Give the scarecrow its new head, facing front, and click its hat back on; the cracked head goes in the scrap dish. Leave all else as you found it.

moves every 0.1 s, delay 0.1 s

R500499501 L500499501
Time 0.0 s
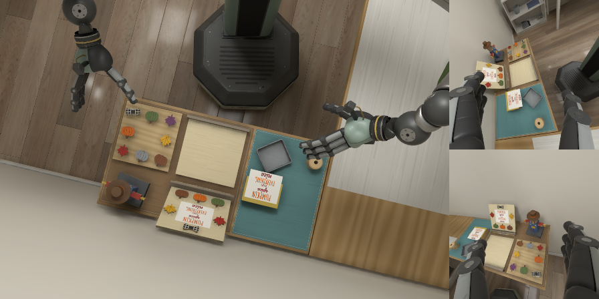C587 R421770296512554416401512493126t500425645i523574647m500574647r477574647e433667335 L560768277427568507544540580126t500576645i523426647m500426647r477426647e658730332

B500495499
B500483498
B500468495
R493502502 B500455493
B500449492
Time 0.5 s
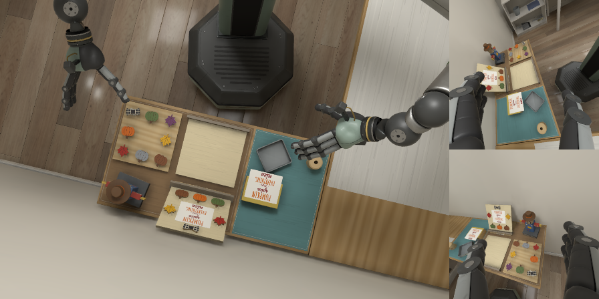C587 R413770297511554416401511495126t500425645i523574647m500574647r477574647e426667336 L552768277426567508544540580126t500576645i523426647m500426647r477426647e650730331

B500447492
B499454493
B499464495
B500480497
hold
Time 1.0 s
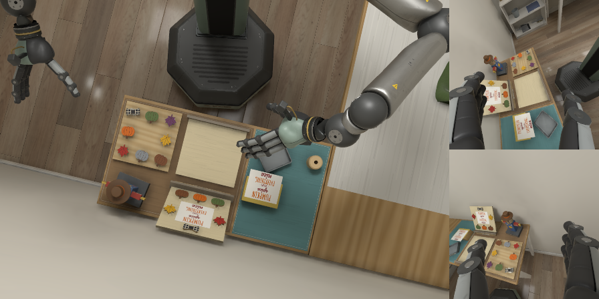C587 R382771301510554416401513497126t500425645i523574647m500574647r477574647e399667340 L520767278427568510547539579126t500576645i523426647m500426647r477426647e623730329

hold
hold
hold
hold
hold
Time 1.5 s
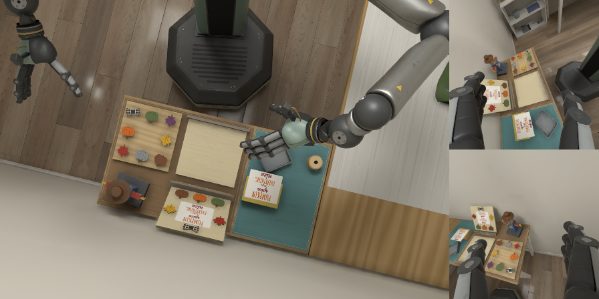C587 R385770301509554416401512497126t500425645i523574647m500574647r477574647e398667340 L523768277427567510547540579126t500576645i523426647m500426647r477426647e622730329

L498499502
hold
hold
hold
Li500499500r500499500
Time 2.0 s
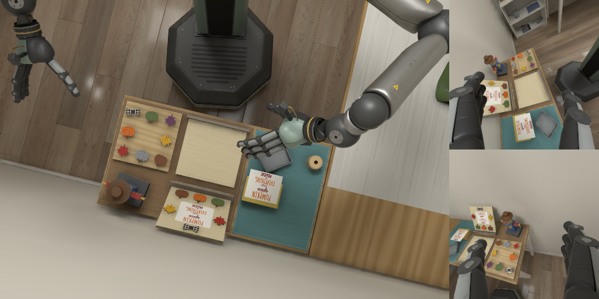C587 R383770301509554416401512497126t500425645i523574647m500574647r477574647e397667340 L522768277427568510547540579126t500576645i523426647m500426647r477426647e621730328

Li500492496r500492496
Li500484492r500484492
Li500481489r500481489
Li500483489r500483489
Li500487491r500487491
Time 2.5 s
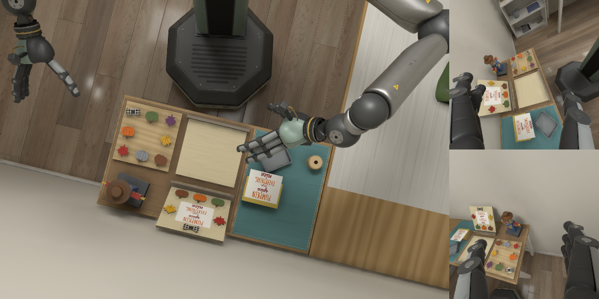C587 R383770301509554416401512497126t500425645i523574647m500574647r477574647e398667340 L522768278427568510547540579126t500576645i523409638m500426647r477409638e622730329

Li500491493r500491493
hold
hold
Ri500502499r500502499
Ri500509496r500509496
Ri500514493r500514493
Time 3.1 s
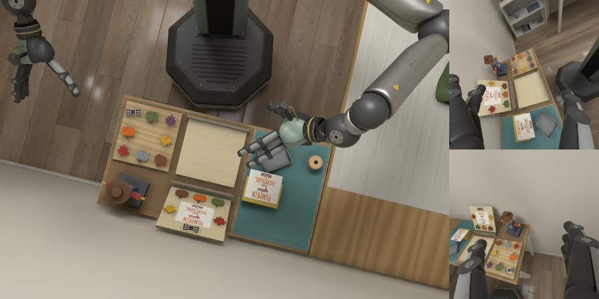C587 R383770301509554416401512497126t500425645i523574647m500574647r477574647e398667340 L522768278427568510547540579126t500576645i523398629m500426647r477398629e622730329

Ri500519489r500519489
Ri500515491r500515491
Ri500513491r500513491
Ri500509493r500509493
Ri500507495r500507495
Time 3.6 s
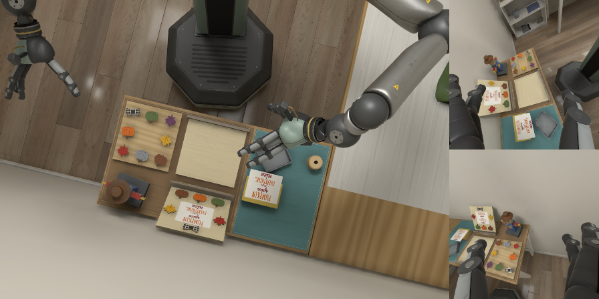C587 R383770301509554416401512497126t500424645i523596634m500574647r477596634e398667340 L522768278427568510547540579126t500576645i523398629m500426647r477398629e622730329

hold
R501500500t500503500m500497500 L496501500500499500500t500497500m500503500
R503502496500498501500t500507500m500494500e502499500 L489505498502496501500t500494500m500507500
R506505490501496501500t500509500m500491500e503498501 L480510495503493503500t500491500m500509500
R508508484502495502500t500510500m500490500e504497501 L469516492505489504500t500490500m500510500
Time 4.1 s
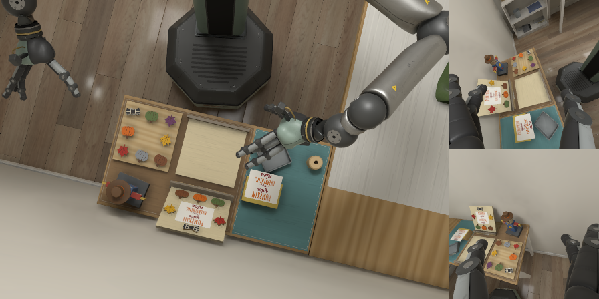C587 R384771300510554416401511496125t500428645i523602630m500570647r477602630e398667340 L520769277426567509545539581125t500572645i523398629m500430647r477398629e621731328

R511510479503493503500t500509500m500490500e505497500 L461520489506486505500t500490500m500510500
R513512474503492503500t500508499m500490499e509501493 L457522488507484506500t500492500m500510500
R515513472503491503500t500507499m500489499e514506482 L456523488507483506500t500494500m500511500
R516514471503490504500t500506500m500489500e518510476 L455524487507483506500t500494499m500511500
R516514471503491504500t500507500m500489500e523513472 L455523487507483506500t500494499m500511500
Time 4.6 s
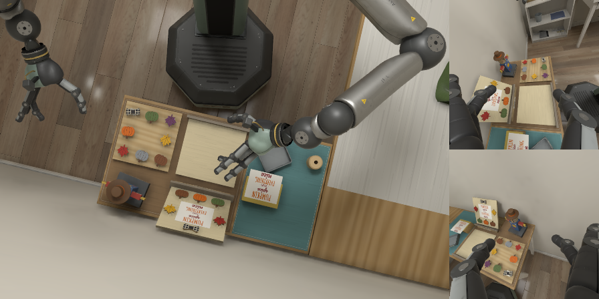C587 R391777287518558421402508483095t500441645i523601630m500554646r477601630e401667338 L499779270420560497519531593096t500559646i523398629m500446647r477398629e614742321

R517515470503491504500t500508500m500489500e526516470 L454524488507483506500t500493500m500511500
R516515471503491503500t500508500m500489500 L455523488507483506500t500492500m500505500
R516515472503492503500t500509500m500495500 L455524488507483506500t500491500m500504500
R516516472502493503500t500509500m500495500e527522473 L454524488506483506500t500491500
R516517471501494503500t500509500m500495500e528525473 L454523488506483506500t500501500m500503500
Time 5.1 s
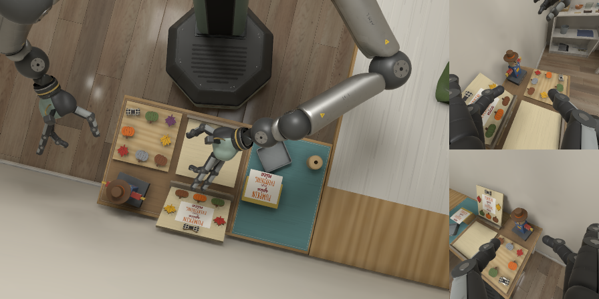C587 R400786271527564429406503467070t500451645i523601630m500539646r477601630e413674324 L474792262417553480487518598074t500550645i523398629m500458647r477398629e600757313

R516518471501495502500t500509500m500496500e525526476 L455524486506484506500t500495500i500503502m500515498r500503502
R515517472501496502500t500509500e528529477 L456525485506484506500t500501500i500499500m500501500r500499500
R514518473501496501500t500504499i500501499m500491499r500501499e528530478 L456526485504485506500t500496499m500497500
R514519474501497501500t500500499m500499500e526531481 L457527483502487505500t500496500
R514518476t500502500e523529485 L459527482501489505500
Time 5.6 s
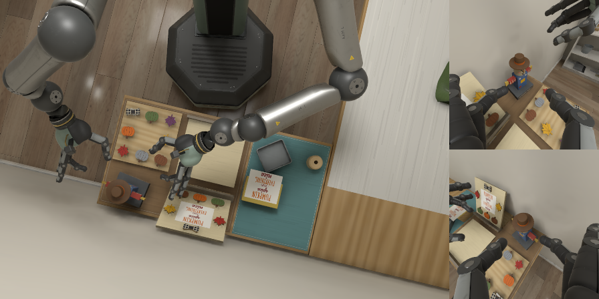C587 R408797255532568433409501458053t500462645i523601631m500533646r477601631e428688311 L450806253420547462459504591065t500546645i523398630m500463647r477398630e578772309

R512516479i500502498r500502498e518525488 L462527481500490504500t500497500
R509512484e514521491 L469523483499492503500
R506507490m500501500e511516494 L479515488498495503500
R505504495i500503497r500503497e508512496 L488510493
Re503506498
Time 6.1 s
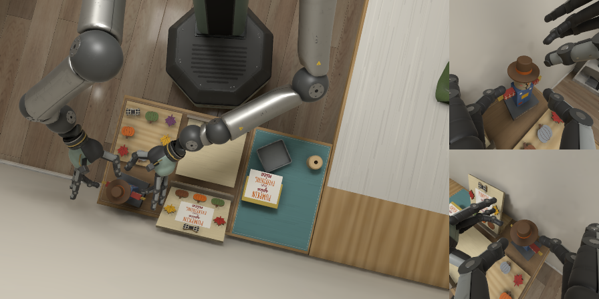C587 R413805245532568434410501456052t500464645i523600631m500533646r477600631e437700306 L431818243424541450445500584064t500542645i523398629m500461646r477398629e557781310

R502499501 L501500500499499500500
L501499501
hold
hold
R501499501500499500500
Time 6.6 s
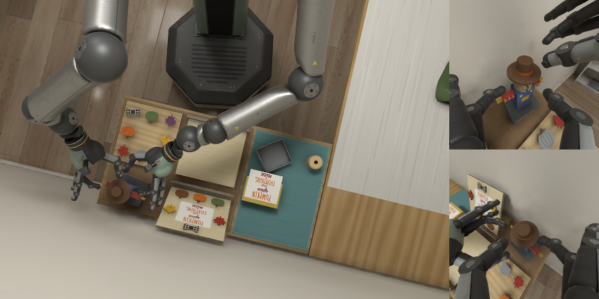C587 R413805244532568434410500457052t500464645i523601631m500534646r477601631e438701306 L430820242424541449444500583064t500542645i523398629m500461646r477398629e555782311

hold
hold
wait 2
R501498502 L502498502
hold
R501498502
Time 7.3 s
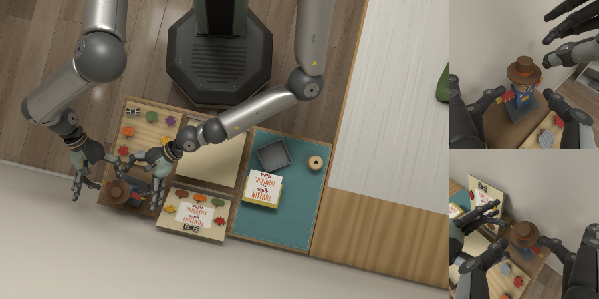C587 R413805244532568434410500456052t500464645i523601631m500534646r477601631e438701306 L430819242424541449444500583064t500542645i523398629m500461646r477398629e555781311

hold
hold
R503504497 L495501497
R505510492 L488504493
R507516488 L482506489
R507519486t500502500i500502498m500499500r500502498e506519495 L480507487t500498500m500502500
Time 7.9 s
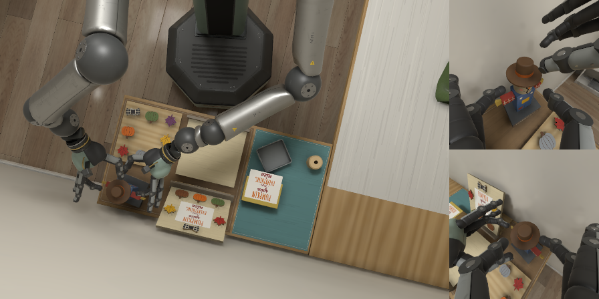C587 R415807243533568434410500456052t500464645i523601631m500534646r477601631e438703305 L428820241424541449444500583064t500542645i523398629m500461646r477398629e551781310

R507516488t500505500m500495500e507520495 L483506489t500495500m500505500
R506512492t500505500e505514497 L488504492500500500500
R504505497t500505500m500495500 L495501496t500495500m500505500
Rt500505500m500495500 Lt500495500m500505500
Rt500506500m500495500 Lt500495500m500505500
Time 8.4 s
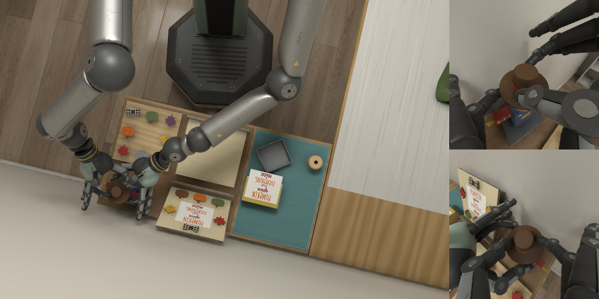C587 R417815237533568435410500456043t500468645i523600632m500529646r477600632e440710303 L420824235424541449444500583055t500538645i523398629m500465647r477398629e539780310

Rt500506500m500495500 Lt500495500m500505500
Rt500506500m500495500 Lt500495500m500505500
Rt500506500m500499500 Lt500495500m500499500
Rt500506500m500501500 Lt500499500m500501500
Rt500508497i500501499m500487496r500501499 Lt500491498i500503502m500515496r500503502
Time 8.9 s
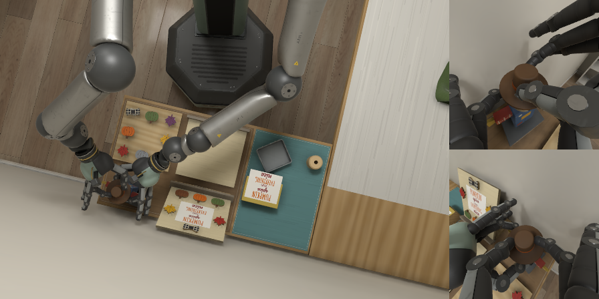C587 R417815237532568434410500456031t500476645i523600632m500525647r477600632e440710303 L420824235424541449444500583045t500532645i523398629m500469647r477398629e539780310

Rt500516494i500499501m500473490r500499501 Lt500483495i500505505m500529491r500505505
Rt500522490i500496504m500464483r500496504 Lt500476492i500506505m500536485r500506505
Ri500494505r500494505 Li500506505m500535486r500506505
Rt500523490i500493505m500465484r500493505 Lt500476492i500508506m500536486r500508506
Ri500494504r500494504 Li500505503r500505503
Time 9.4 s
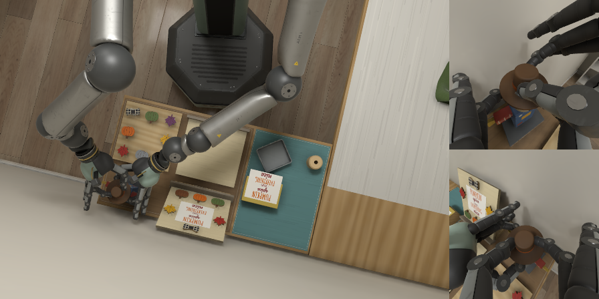C587 R417815237532568434410500456027t500478645i523595636m500522646r477595636e440710303 L420824235424541449444500583041t500530645i523407637m500472646r477407637e539780310

R501497501i500495503r500495503 Li500502501r500502501
R501495501i500494503r500494503
R501493501i500494504r500494504
R501492501i500493504r500493504
hold
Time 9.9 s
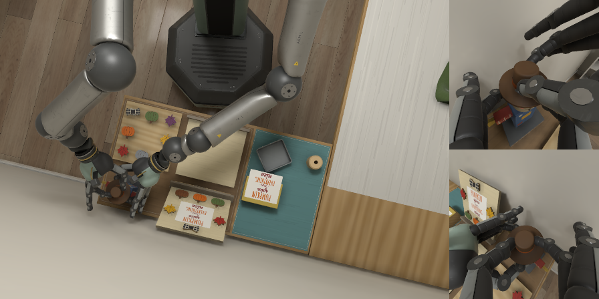C587 R417814237532568434410500456027t500478645i523585642m500522646r477585642e441709303 L420824235424541449444500583041t500530645i523415643m500472646r477415643e539780310

R501498501i500498501m500465483r500498501
Ri500498500r500498500
hold
R501497502i500498501r500498501
R500490502i500498501r500498501
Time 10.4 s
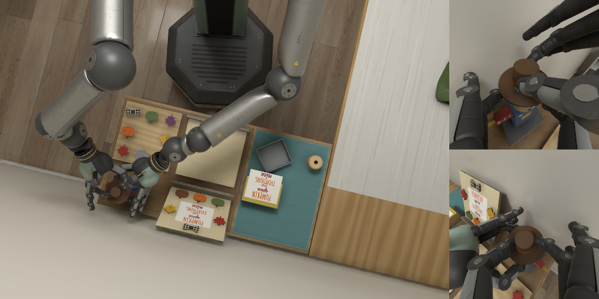C587 R417813237532568435410500456027t500478645i523580644m500522646r477580644e441709303 L420824235424541449444500583041t500530645i523416643m500472646r477416643e539780310

R499481505
R494473515
R490469526e496478507
R485466534e492475508
R483465538500500500500e485468512 L501497501
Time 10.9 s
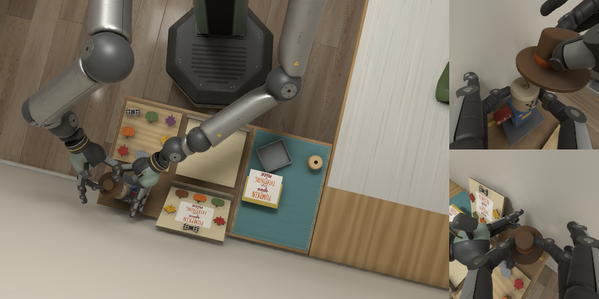C587 R414801244532568434410500456026t500478645i523578645m500522646r477578645e441701306 L420824235424541449444500583041t500530645i523416643m500472646r477416643e539780310

R482465539e479462516 L501489501
R483465538e473459522 L501479501e504491493
R483464538e470456528 L501469501e506487491
R483465539e473459530 L503463502e507487491
R484467537e478464531 L509464503e512492494
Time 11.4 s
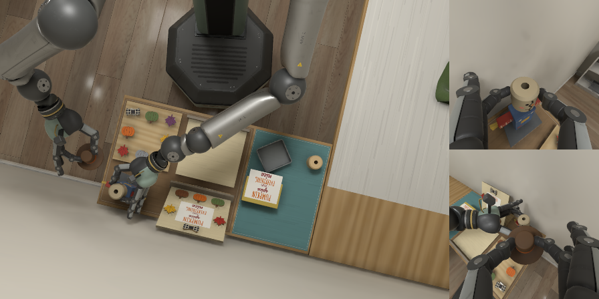C587 R404782264532568434410500456026t500478644i523578645m500522646r477578645e430680317 L420814235424541449444500583041t500530645i523416643m500472646r477416643e542777308

R486469534e481468532 L517468505e518500498
R490477525e489479523 L528471507e527503500
R494484516e495488513 L535470508500499500500e533500499
R498492508 L534467507e529501502
L531468507501498501500e523504505
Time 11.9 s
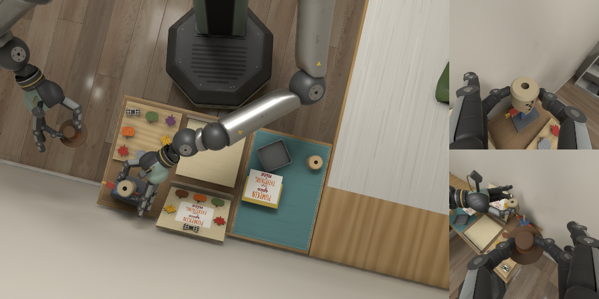C587 R398770277532568434410500456026t500478644i523578645m500522646r477578645e421666331 L432797238425541448443501582041t500530645i523416643m500472646r477416643e555776306

L537486509501498500500
L547506512500498500500
L553518513500498500500
L553518513500498501500e547509522
L553518513500498501500e547504523
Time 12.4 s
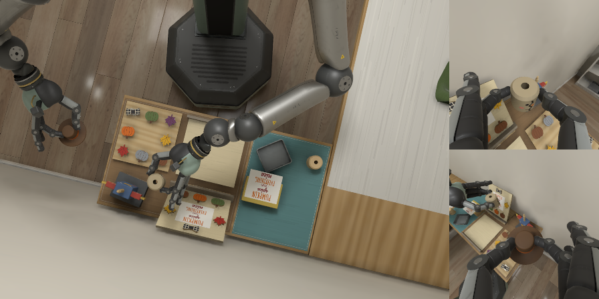C587 R397770277533568434410500456026t500478644i523578645m500522646r477578645e421665331 L455796244427541445440500580041t500530645i523416643m500472646r477416643e574781314

L552519513500498500500e545502525
L551519513e543500528
L551518513500498500500e541498529
L552518513e540495530
L552519513500498500500e538492531
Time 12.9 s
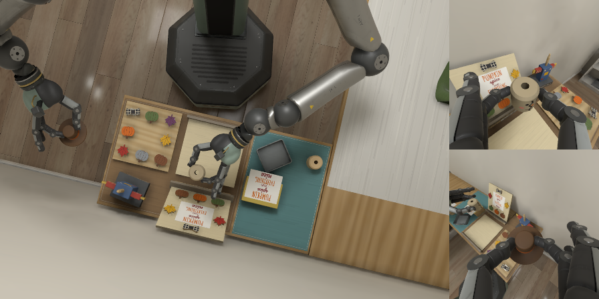C587 R398770277532568434410500456026t500478644i523578645m500522646r477578645e421665331 L483806250429541443437500578041t500530645i523416643m500472646r477416643e599781328

L553519512500498500500e536488532
L551518513499498500500e532486531
L551518512499498500500e530484530
L551519513500498500500e528482528
R500499501 L551518513500498501500
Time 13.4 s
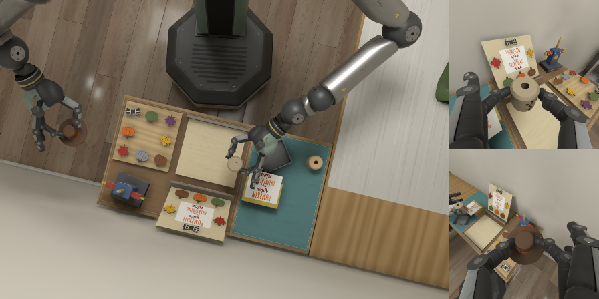C587 R398770277532568434410500456026t500478644i523578645m500522646r477578645e421665331 L511817257431541440434500575041t500530645i523416643m500472646r477416643e618774346

L552519513500498500500
L552520513500498500500
L548522513500498500500
L538529510
L527535507500499500500
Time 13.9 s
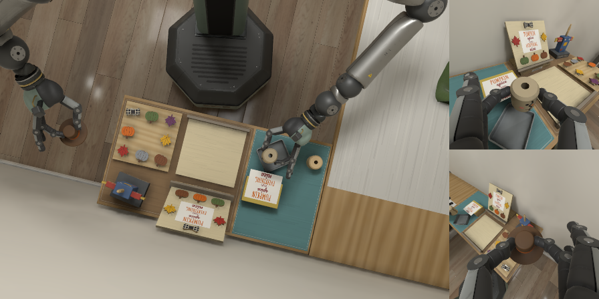C587 R398770277532568434410500456026t500478644i523578645m500522646r477578645e421665331 L539828264433541438432500573041t500530645i523416643m500472646r477416643e629764360

L514531505
L505523502
L500512501
L499502501
hold
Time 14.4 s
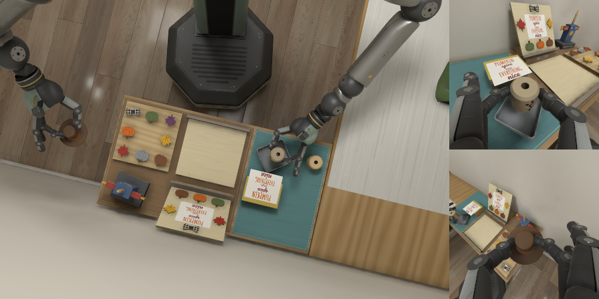C587 R398770277532568434410500456026t500478644i523578645m500522646r477578645e421666331 L544841265433541437431500573041t500530645i523416643m500472646r477416643e628768362

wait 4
R499500501 L499499501
R498500501 L498499500
hold
hold
hold
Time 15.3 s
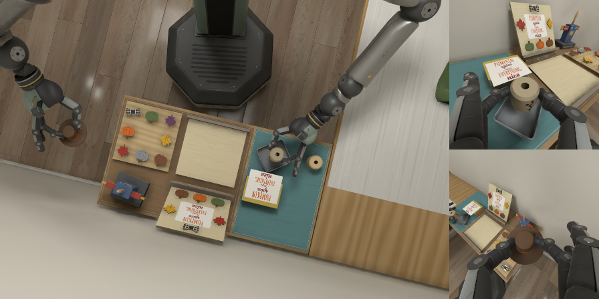C587 R398770277532568434410500456026t500478644i523578645m500522646r477578645e421666331 L544841265434541437431500573041t500530645i523416643m500472646r477416643e628768362

L499505501
L498512500e494508496
L498520500e492512495
L499523500e490515496
L499521502e491514498
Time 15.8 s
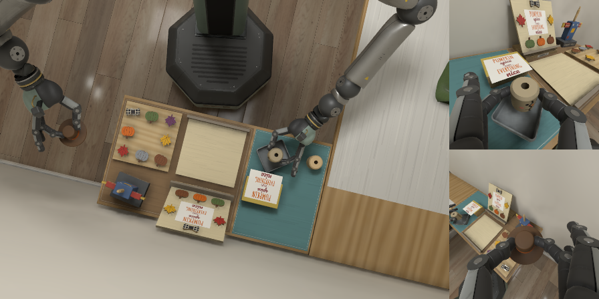C587 R398770277532568434410500456026t500478644i523578645m500522646r477578645e421666331 L543846264433541437431500573041t500530645i523416643m500472646r477416643e626771360

L500514502e494509498
L500509501
L499506500
hold
hold
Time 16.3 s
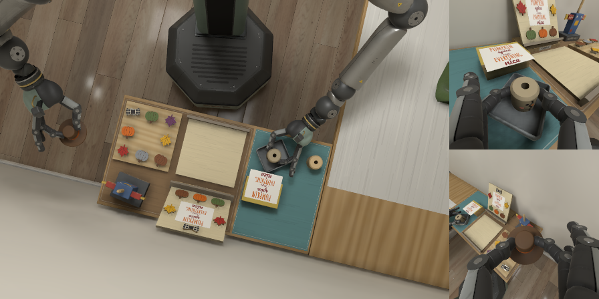C587 R398770277532568434410500456026t500478644i523578645m500522646r477578645e421666331 L543854264433540437431500573041t500530645i523416643m500472646r477416643e623776360

hold
L500499501500500500500
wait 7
Lt500483495i500497498m500526492r500497498
Lt500495499i500499499m500508499r500499499
Lt500501500i500499500m500500501r500499500
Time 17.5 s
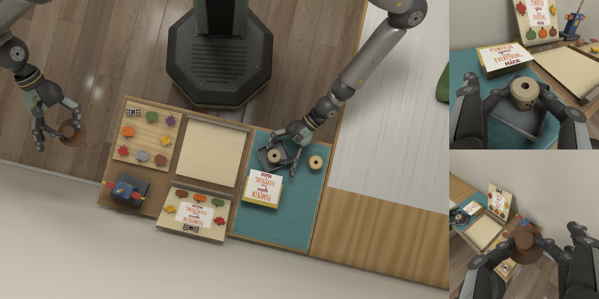C587 R398770277532568434410500456026t500478644i523578645m500522646r477578645e421666331 L543854264434540437431500573041t500530645i523416643m500472646r477416643e623776360

Lm500500499
Lm500500499r500498499
Lt500501500m500500499
Lt500503500i500496498m500497500r500497498
Lt500507500i500491494m500494500r500492494
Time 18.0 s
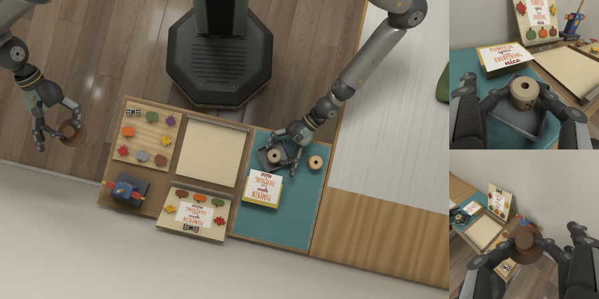C587 R398770277532568434410500456026t500478644i523578645m500522646r477578645e421666331 L543854264434540437431500573045t500532645i523415643m500469646r477415643e623776360

Lt500506500i500491494r500494496
Lt500503500i500488491r500488491
Li500491493m500499500r500490493
Li500493494r500493495
L500497501t500502500i500496496m500498500r500490492
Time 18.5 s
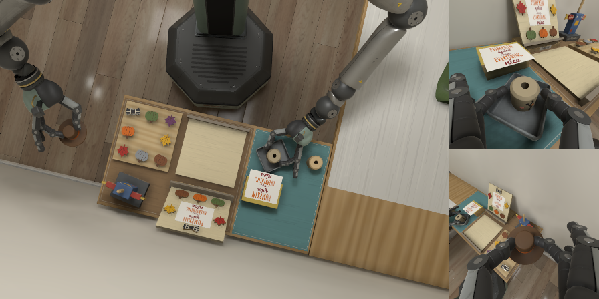C587 R398770277532568434410500456026t500478644i523578645m500522646r477578645e421666331 L543854264433540437431500573056t500538645i523402633m500464646r477407637e623776360

L500491502t500504500i500497497m500496500
L502483503500499500500i500496496r500496496
L503469503500498499500i500496496r500497497
L506461501501497498500r500497497
L517468494503495497500
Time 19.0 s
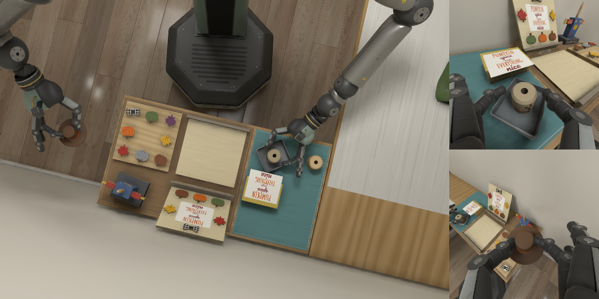C587 R398770277532568434410500456026t500478644i523578645m500522646r477578645e421666331 L544846265435541436430500572062t500541645i523401632m500461646r477401632e626771361

L531480486504493497500
L541492483505492497500
L546501487505492496500i500496496r500496496
L548504500504492496500
L548504512504492496500
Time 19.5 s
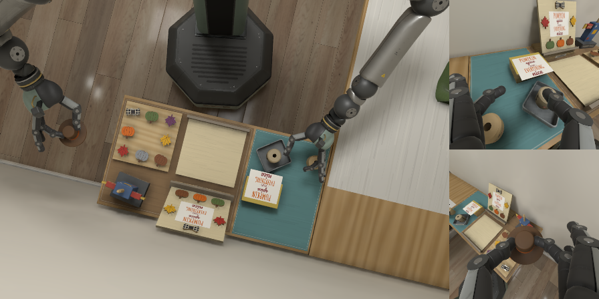C587 R398770277532568434410500456026t500478644i523578645m500522646r477578645e421666331 L561838258446550432422499562063t500541645i523402633m500461646r477400632e632760363

L541503520504493497500
L535504522504494497500i500496496
L521509516502496498500
L509512508501498499500
L502508502
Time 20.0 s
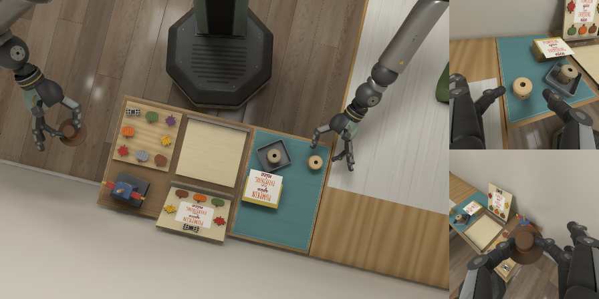C587 R398770277532568434410500456026t500478644i523578645m500522646r477578645e421666331 L582841267457557430415500553063t500541645i523402633m500460646r477400631e636749368

Li500496496
hold
hold
hold
Li500496496
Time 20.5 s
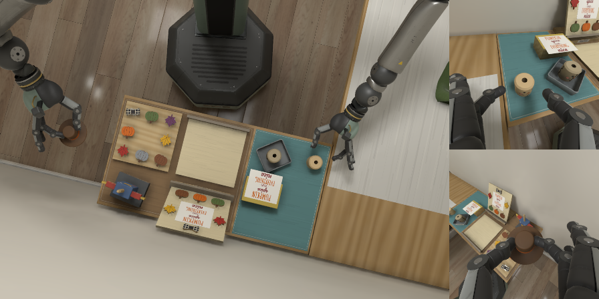C587 R398770277532568434410500456026t500478644i523578645m500522646r477578645e421666331 L583844267457557430415500552063t500541645i523402633m500460646r477400631e636750368

L499499501
hold
L498500500
L496505496i500496496
L493511491
L490517487e491523489
L489519485t500498500i500495495m500502500r500497498
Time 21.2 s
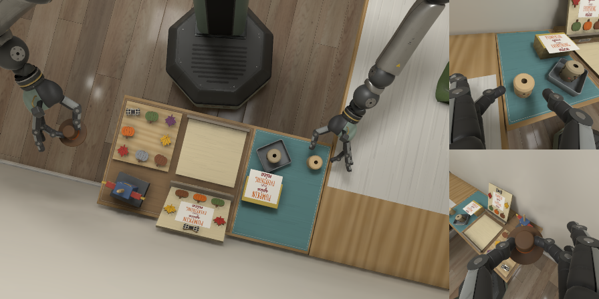C587 R398770277532568434410500456026t500478644i523578645m500522646r477578645e421666331 L581846265457557430415500552063t500541645i523403634m500460646r477400631e635754367

L491516487t500495500m500505500
L493512492
L496505497t500495500m500505500
Lt500495500m500505500
R499499502 Lt500495500m500505500
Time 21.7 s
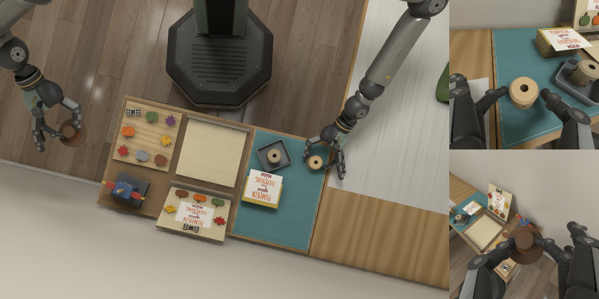C587 R398770277532568434410500456026t500478644i523578645m500522646r477578645e421666331 L577854259457557430415500552054t500537645i523402634m500465646r477398629e630763363

Lt500495500m500505500
Lt500495500m500505500
Lt500498500m500499500
Lt500491498i500496497m500514497r500502502
Lt500483495i500499499m500527491r500506505
Lt500476492i500503503m500536486
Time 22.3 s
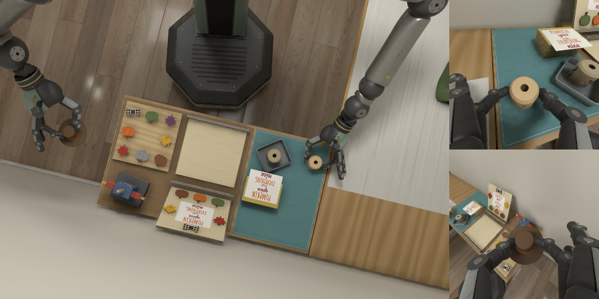C587 R398770277532568434410500456026t500478644i523578645m500522646r477578645e421666331 L577854259457557430415500552045t500532645i523402633m500470646r477398629e630763363

Li500506505m500534486r500506505
Lt500476492i500506505m500535486r500506505
Li500507505r500507505
L499497501r500507505
L500489501
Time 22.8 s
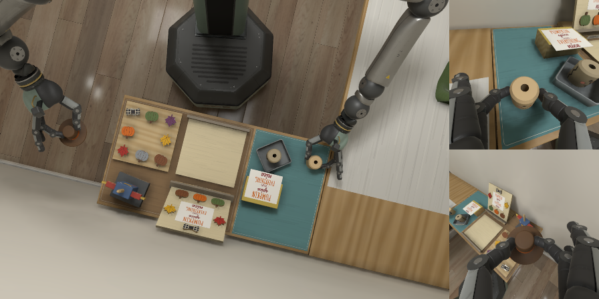C587 R398770277532568434410500456026t500478644i523578645m500522646r477578645e421666331 L577854259457557430415500552041t500530644i523408638m500472646r477407637e630763363

L500478501i500503502r500505503
L498465500500501500500
L491458499
L473466496500502500500r500503502
L456476494500503500500
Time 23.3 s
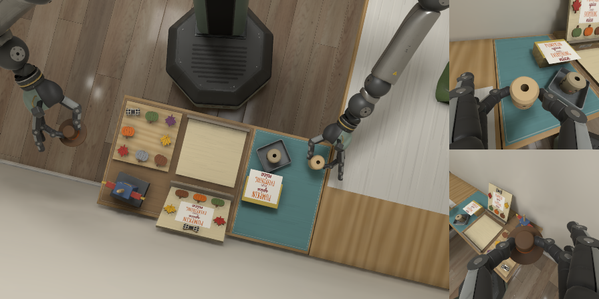C587 R398770277532568434410500456026t500478644i523578645m500522646r477578645e421665331 L576841259457557430415500553041t500530644i523413641m500472646r477414642e634754364

L448483493500503500500
L446485493500503500500r500500499
L447486493500503500500
L446485493500503500500r500501500e484522478
L448486494500503500500r500504502e482520476
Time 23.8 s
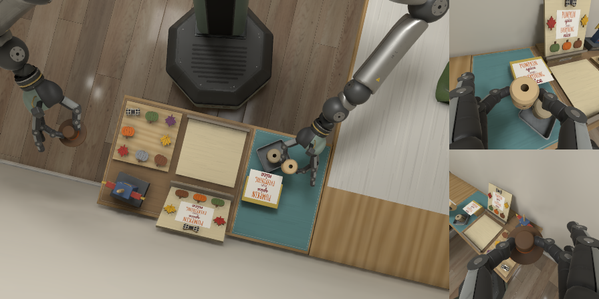C587 R398770277532568434410500456026t500478644i523578645m500522646r477578645e421666331 L550832254453557433418500557041t500530644i523413641m500472646r477417643e629763358

L447485494499503500500r500505503e479521475
L448486494500503500500e476522474
L448486493500503500500e473521472
L448485493500502500500e470519471
L447485494500502500500e468517470
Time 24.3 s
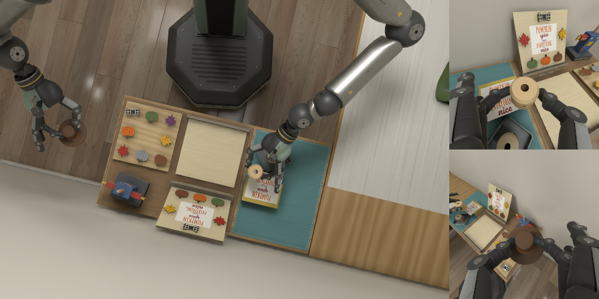C587 R398770277532568434410500456026t500478644i523578645m500522646r477578645e421666331 L522824250450557435421500561041t500530644i523413641m500472646r477421645e618774344

L448485494500503500500e466515471
L447485494500503500500e463513470
L449486493500502500500e461510471
L449486494500503500500e460508472
L447485494500503500500e454513478
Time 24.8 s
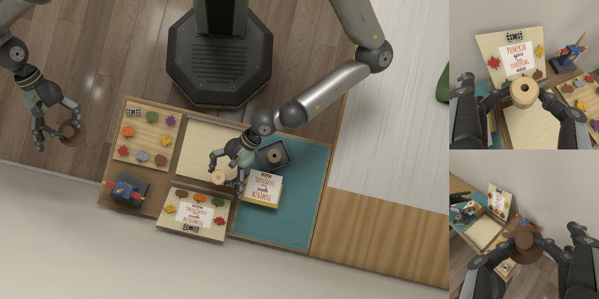C587 R397770277532568434410500456026t500478644i523578645m500522646r477578645e421666331 L493817246447558438424500565041t500530644i523413641m500472646r477421645e599781328

L448486494500503500500e447520486
L449486495e447517489
L449486495500502500500e447512490
L449485494500503500500e447506489
L450486494500503500500e451497486
